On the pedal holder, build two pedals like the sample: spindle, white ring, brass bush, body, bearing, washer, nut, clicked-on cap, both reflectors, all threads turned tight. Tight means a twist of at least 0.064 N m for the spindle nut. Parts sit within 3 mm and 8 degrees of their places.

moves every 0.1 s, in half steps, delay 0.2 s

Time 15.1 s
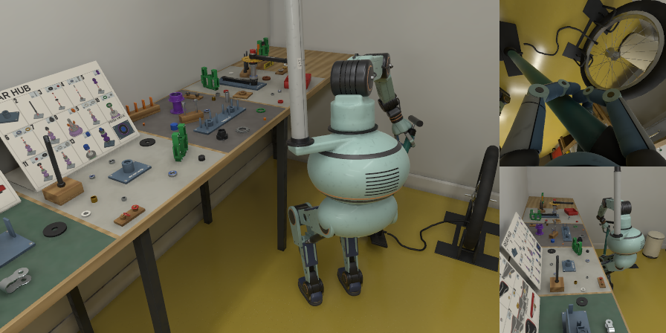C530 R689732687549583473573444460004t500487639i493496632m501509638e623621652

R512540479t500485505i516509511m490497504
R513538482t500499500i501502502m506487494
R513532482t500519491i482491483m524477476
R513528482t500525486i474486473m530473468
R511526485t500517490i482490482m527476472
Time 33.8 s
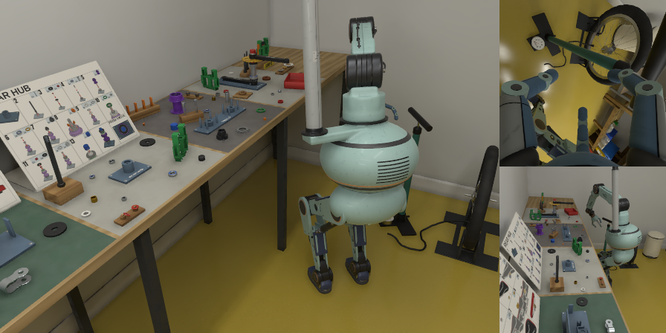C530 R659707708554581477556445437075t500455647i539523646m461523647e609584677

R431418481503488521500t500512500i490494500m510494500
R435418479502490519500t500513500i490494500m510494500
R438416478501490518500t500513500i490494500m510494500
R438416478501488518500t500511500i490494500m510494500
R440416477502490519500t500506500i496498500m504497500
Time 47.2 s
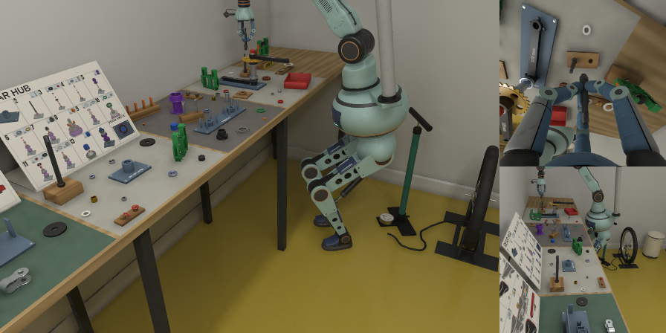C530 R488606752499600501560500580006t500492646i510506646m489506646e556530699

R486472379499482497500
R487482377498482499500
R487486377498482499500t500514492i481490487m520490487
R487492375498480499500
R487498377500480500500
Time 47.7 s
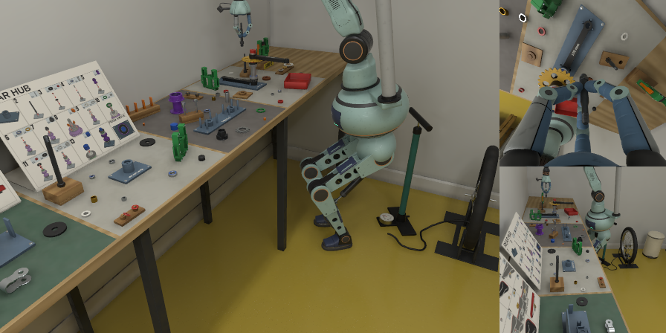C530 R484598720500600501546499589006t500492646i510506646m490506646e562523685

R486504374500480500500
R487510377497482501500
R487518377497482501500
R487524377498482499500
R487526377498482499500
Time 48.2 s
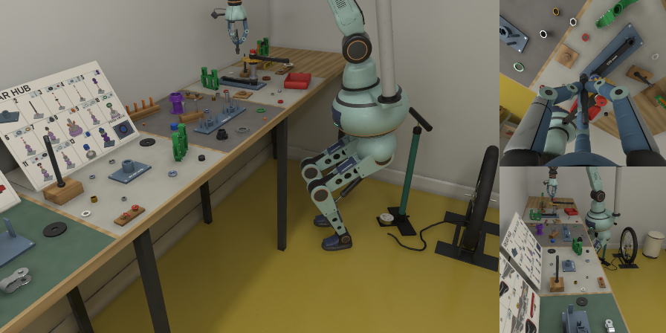C530 R480600686500600501529499596006t500492646i510506646m490506646e565521676

R486528379498482499500
R487528380498482499500
R487528377497482501500
R486530379497482501500
R488534384498482499500
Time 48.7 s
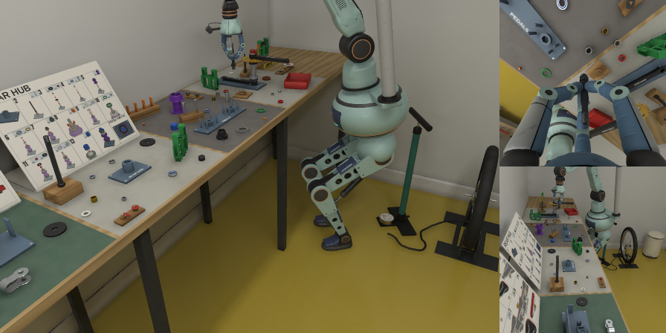C530 R476608653500600501512499599006t500492646i510507646m490506646e559525668

R489550391498482499500
R490562407498486499500
R492564441497492501500
R497554474499496502500
R501532494
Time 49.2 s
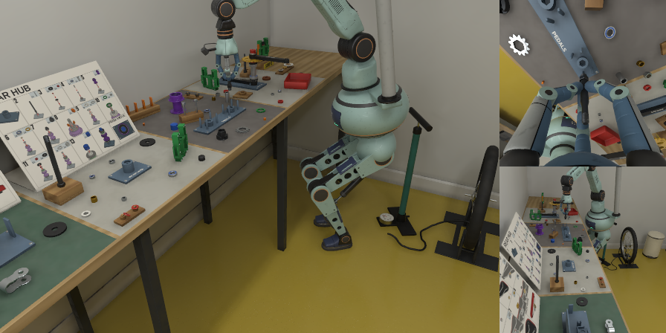C530 R473622627501600501498499600006t500492646i510507646m490506646e549533657

R500510500
hold
hold
R500516509496502498500
R499534517495504497500
R499542517
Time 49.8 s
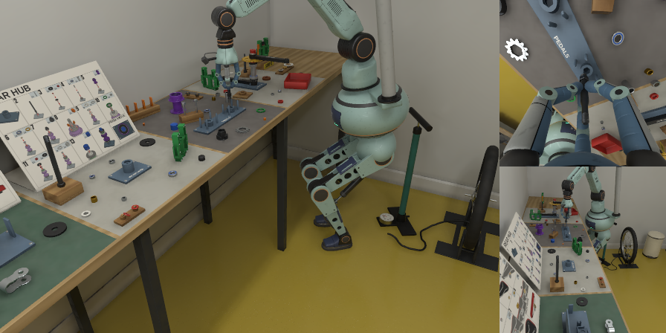C530 R473626626500600500498500600006t500492646i510506646m490506646e548534657

R500542509
R501534503i480490487m521491486
R500528500
R500524500
R500520500
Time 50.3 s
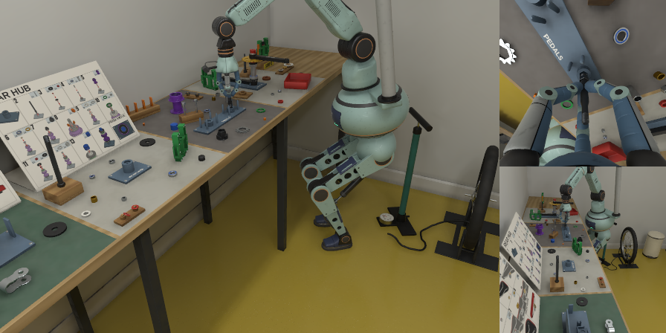C530 R473637629502600498499502600006t500492646i510507646m490506646e545537657

R500512500
hold
hold
hold
Rt500507496i489495494m511495494
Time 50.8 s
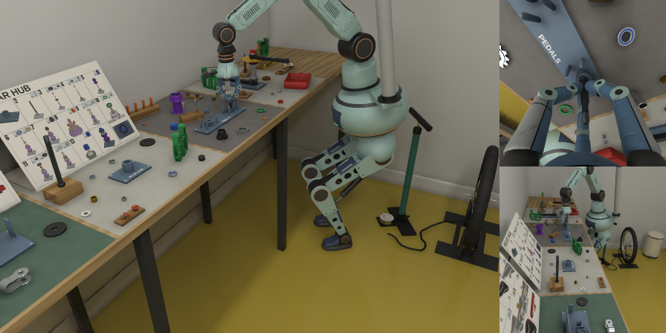C530 R473640628502600498499502600007t500491646i511507646m489507646e544538656

Rt500499500i499500500m501500500
Rt500498500i502501500m498501500
Rt500496500i503502500m497502500
Rt500492500i506503500m495503500
Rt500492500i506503500m494503500
Ri503501500m497501500
hold
R500486500
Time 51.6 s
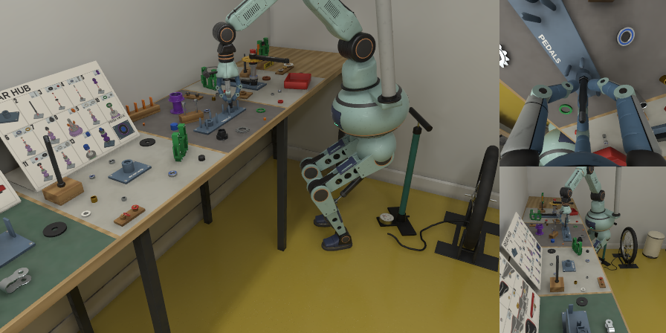C530 R473640628501600498499502600022t500482646i517510646m483510646e544538656

R499458502
R500426509t500495500i504502500m496502500
R500402524500498500500
R497404549500494500500
R494424579500492500500
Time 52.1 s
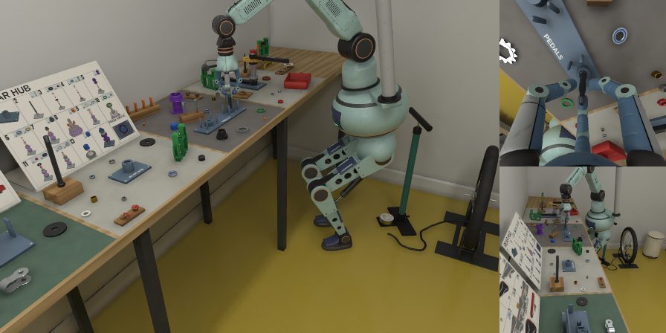C530 R473629630501600498499502600026t500479646i518511646m482510646e549533659

R494456603500490500500
R494484616500488500500
R495500621500486500500
R493502625502486501500
R494504623502486501500
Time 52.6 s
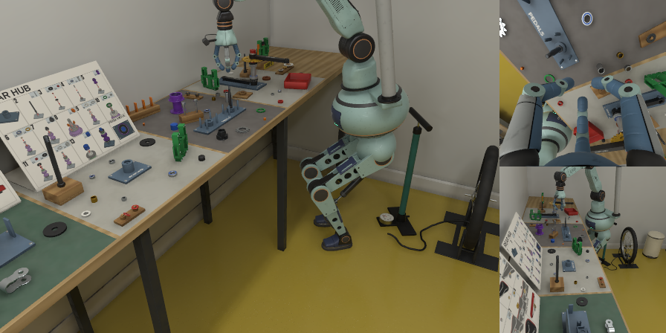C530 R472615655501600497490503599032t500476646i521512646m479512646e554528669

R495506621502488501500
R494506623502488501500
R493504625502486501500
R494506623502486501500
R494510623502486501500
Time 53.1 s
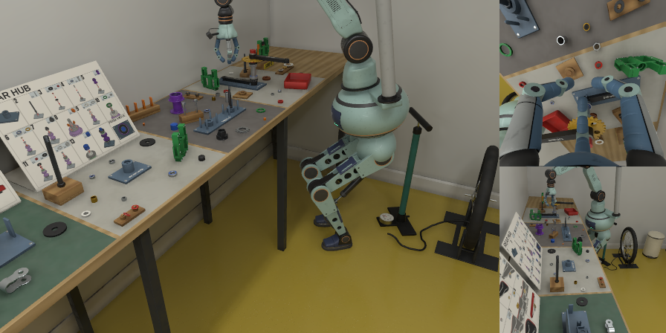C530 R471616689500600498477502597032t500476646i521512646m479512646e552529679

R494514623503486499500
R494516623503488499500
R494518623502488501500
R495518621502486501500
R494518623504486502500
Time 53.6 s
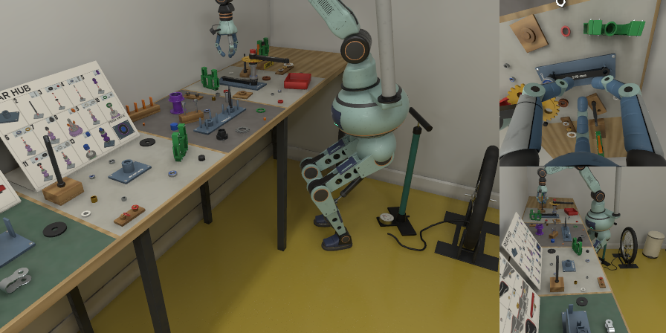C530 R469619722501600499465502594032t500476646i521512646m479512646e546536693

R493520620504488502500
R494528614502488501500
R494544608502488501500
R496554584502490501500
R497554549
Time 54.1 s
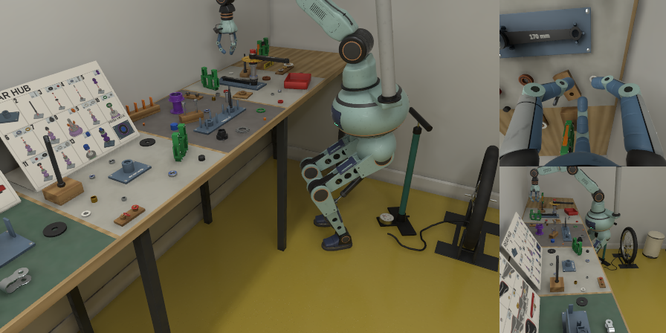C530 R468625755500600500454501589032t500476646i521512646m479512646e539551710

R499540522
R499518506
hold
hold
hold
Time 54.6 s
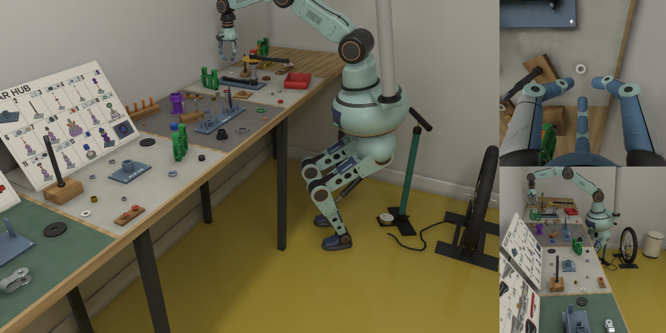C530 R468635764500600500451500587032t500476646i521512646m479512646e537557715

hold
R500524496
R502550492
R502566492
R502564496499498502500
R501552498
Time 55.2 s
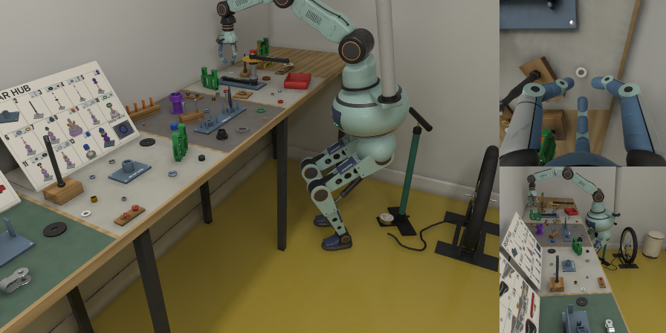C530 R468642763500600500451500587032t500476646i521512646m479512646e535558714

R500536500500500500500
R498518499
R500506500
hold
hold
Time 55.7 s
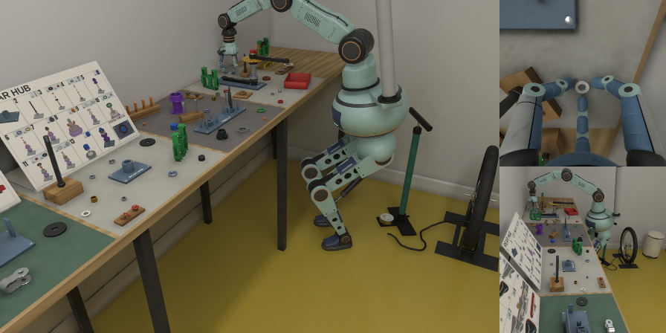C530 R467652763500600500451500587032t500476646i521512646m479512646e534561715

Rt500504500i496498500m504498500
hold
Rt500504500m504498500
Rt500504500i496498500m504498500
Rt500504500m504498500
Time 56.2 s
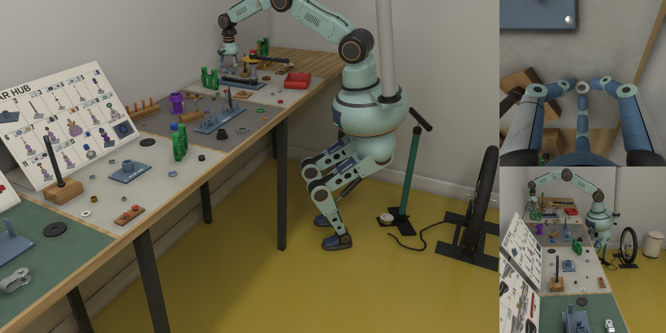C530 R468652763500600500451500587024t500480646i518510646m483510646e534561715

Rt500504500i496498500m504498500
Rt500504500i496498500m504498500
Rt500499500i500499500m501500500
Rt500505497i493496496m507496496
hold
Rt500506498m507496497
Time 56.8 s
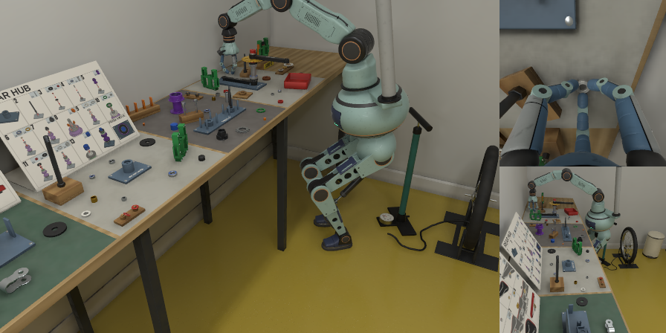C530 R468652763499600500451500587017t500483647i515508647m486508647e534561715

Rm505497498
Rt500504499i494497497m506496497
Ri493496497m507496496
Rt500505498m508495496
Rt500506497i491495496m509495495
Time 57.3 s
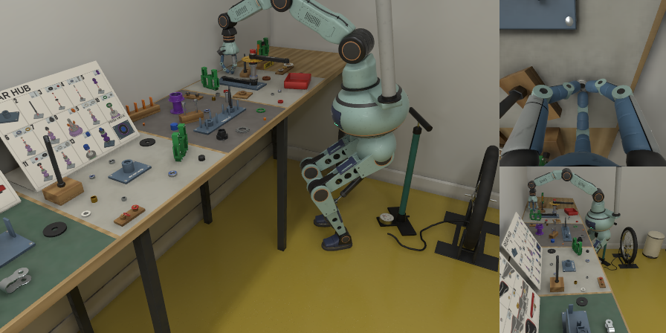C530 R468652763499600500451500587010t500487645i511507645m489506645e534561715

R500500500t500507497i490494495m510494495
R500498500i489494494m511494494
R500494500t500509496i488493493m512493493
R500488500t500510495i487493492m513493492
R500468500i486492491m514492491
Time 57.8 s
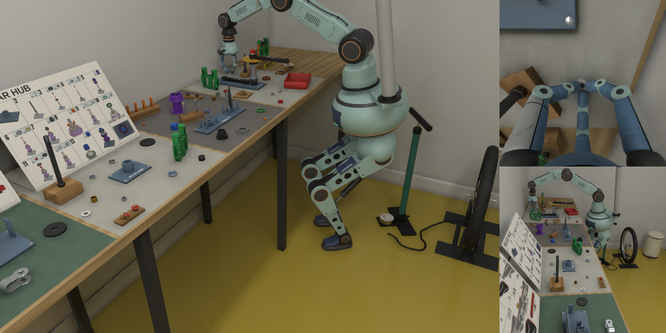C530 R468651763500600500451500587009t500487645i511506645m490506645e534560715

R500446500t500508496i489494493m511493493
R500418500
R501400494
R501400465
R503416431t500510495i487492492m513493492
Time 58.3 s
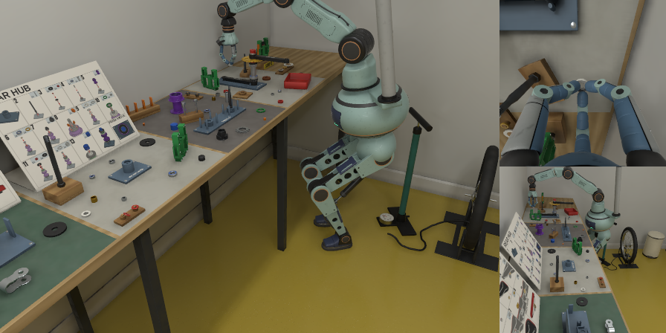C530 R468634763499600500450499587009t500487646i511506645m490506645e537554713

R505440403t500509495i489494493m512494493
R506462386
R505478379
R505482379
R505484379t500510495i487492492m513492492
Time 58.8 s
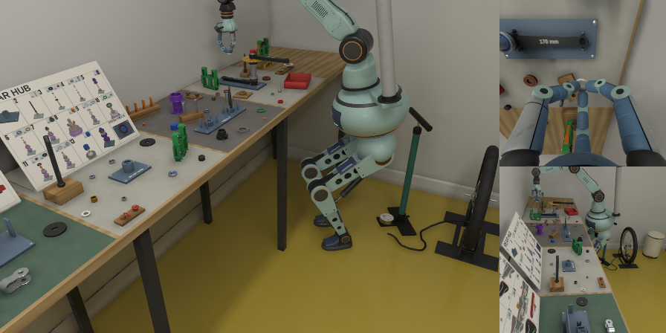C530 R469619737499600500451499587009t500487645i511507645m490506645e544539697

R506484377t500512494i485491490m515491490
R506486382t500513493i483490489m517490488
R506486382
R506484377t500511494i486492491m514492491
R505484379t500513493i484491489m516491489
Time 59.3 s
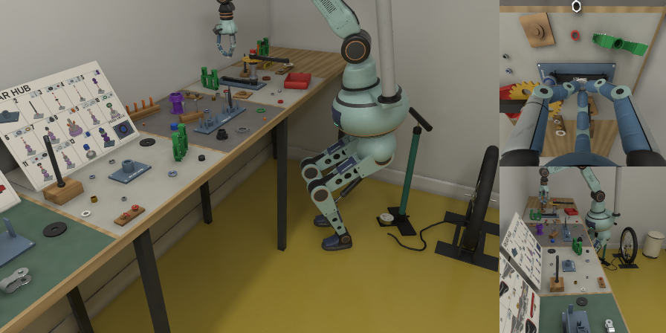C530 R470615704499600501451499587009t500487646i511506645m490506645e552530683

R505486379i483490489m517490489
R505486379
R505490379t500511494i486492491m514492491
R507496380t500509495i488493493m512493492
R505502379t500511494i486492491m514492491
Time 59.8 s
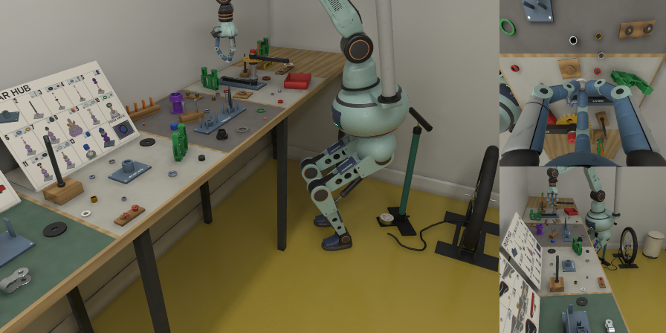C530 R472612671499600501451499587009t500487646i511506645m490506645e555527672

R505506379t500513493i484491490m516491489
R506508384t500511494i486492491m514492491
R506508388t500509495i488493492m512493492
R504506407t500511494i486492491m514492491
R503504431t500510495i488493493m512493492
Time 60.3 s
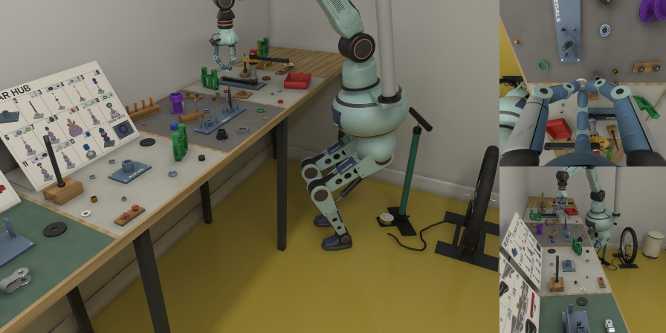C530 R473613639500600500451499587009t500487646i511506645m490506645e553529662

R503502464t500509495i489494493m511494493
hold
R500500500
hold
R500504500
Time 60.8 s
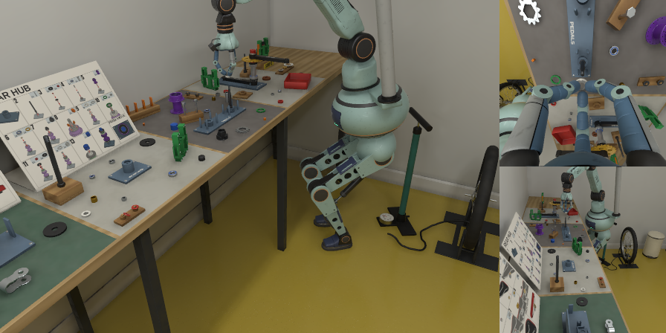C530 R473613629499600500451500587009t500487645i511506645m490506645e552530659

R499518502
R499534502
R499540502500502500500
R500538500
R500532500
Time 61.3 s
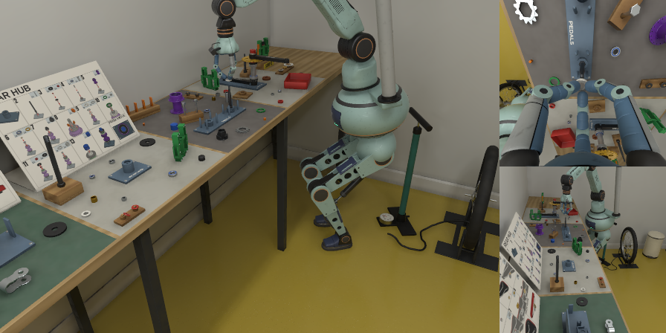C530 R473620629500600500451500587009t500487645i511506645m490506645e551531659

R500528500
R500528500
R500532500
R500538500
R500542500
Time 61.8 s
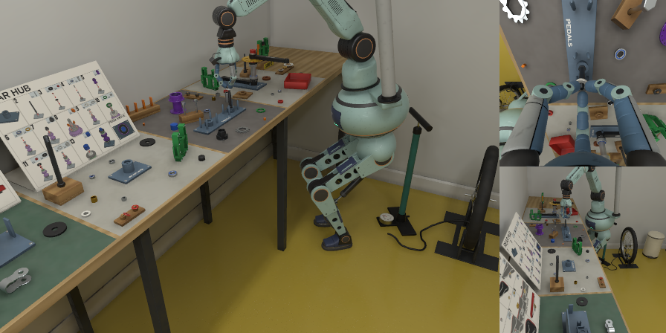C530 R473628629500600500451500587009t500487645i511506645m490506645e549533658

R500548500
R500554500
R500554500t500510496i487492492m513492492
R500544500t500511495i485490490m515490490
R502526501t500512494i483489489m517489489
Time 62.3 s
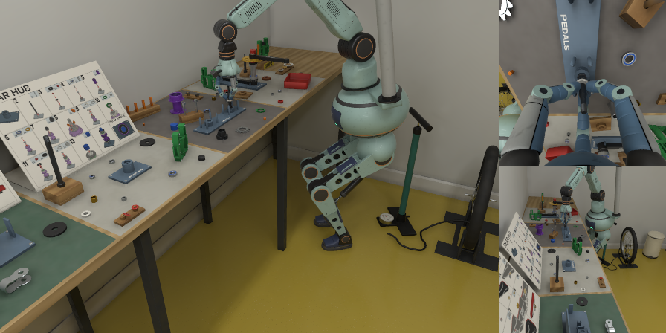C530 R473640629499600500451500587009t500488644i511508645m490507645e545537657

hold
hold
Rm514492490
Rt500509496i488492493m511494493
Rt500503499i496497498m504498498
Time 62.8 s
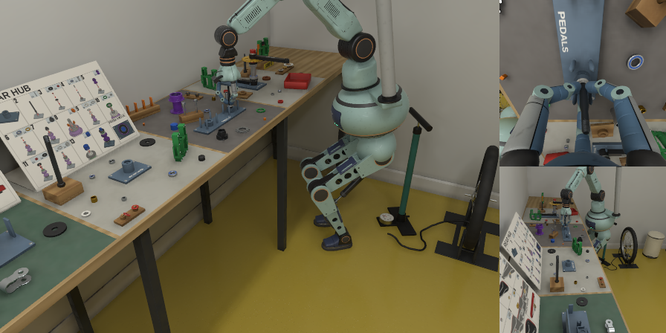C530 R473643629499600500451500587006t500489644i510507645m492505644e544538656

Rt500499500i501500500m499500500
Rt500497500i503502500m497502500
Rt500497500i503502500m497502500
hold
R500500500
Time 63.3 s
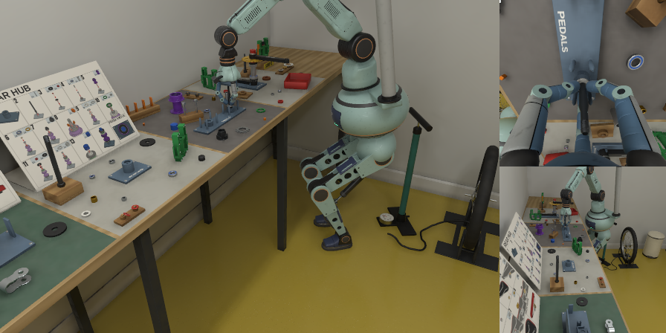C530 R473644629500600500451500587012t500485645i513508645m489506644e544538656

hold
R500496500
R500472500
R500444500m499501500
R500414500
R500396504
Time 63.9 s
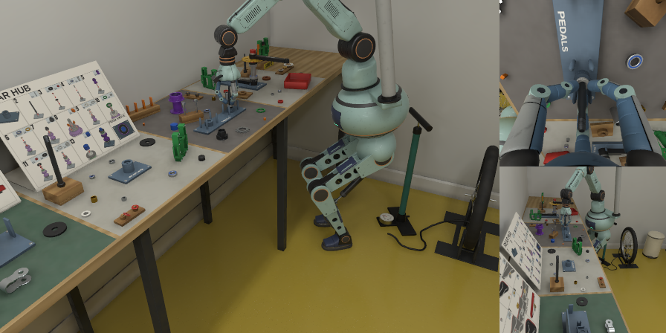C530 R473640629499600500451500587015t500485645i514509645m488507645e546536657

R503398528t500499500i501500500m498501500
R506410558t500497501i502500501m497501501
R509434586500498500500t500496501i503501501m496502501
R513456605t500497501m497501502
R513470614501498498500m498501501
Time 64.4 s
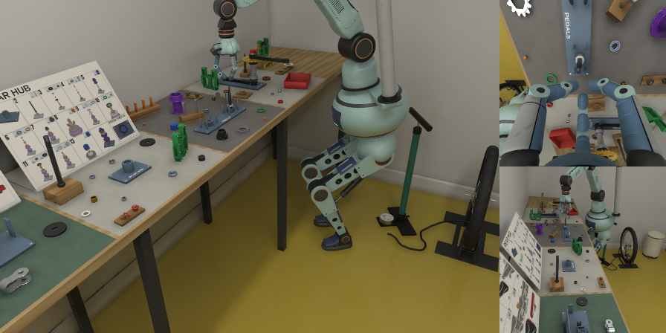C530 R474615638499600499451500587018t500483646i515509646m486508645e556527664

R513476614
R515480615503498499500
R514480617
R514480617500498500500t500499500
R512480616500498500500
